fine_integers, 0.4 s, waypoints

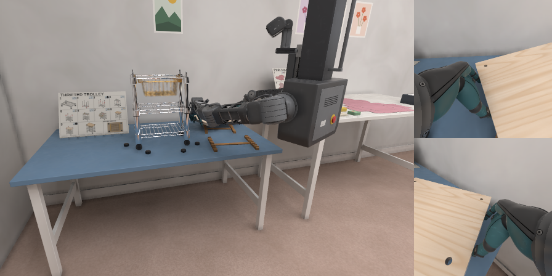R 735 -339 63, 3 41 -91, 100 -5 1, 54, tips 14 0 124, 15 94 125, 6 43 74, -10 40 66. L 774 6 61, 0 -43 -90, -100 2 -1, 50, tips 9 -3 125, 12 -93 125, 6 -44 69, -10 -41 61. Base. Camera -452 1067 529, 68 -64 -34, -68 -73 2
73493,-33893,6316,-20388,-19485,-4527,5404,1394,-43,12430,1544,9391,12468,626,4330,7429,-983,4012,6616,77356,612,6061,19528,-20023,4437,5015,862,-317,12463,1155,-9290,12523,623,-4373,6852,-978,-4057,6063,0,0,0

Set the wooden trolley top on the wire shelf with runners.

73667,-33121,8506,-20259,-19476,-4561,5523,2320,-161,12425,1963,9525,12484,627,4273,7364,-981,4012,6626,77199,-317,8362,19333,-20126,4521,4872,1472,-259,12455,1559,-9006,12620,621,-4370,6884,-977,-4135,6107,-2,0,0
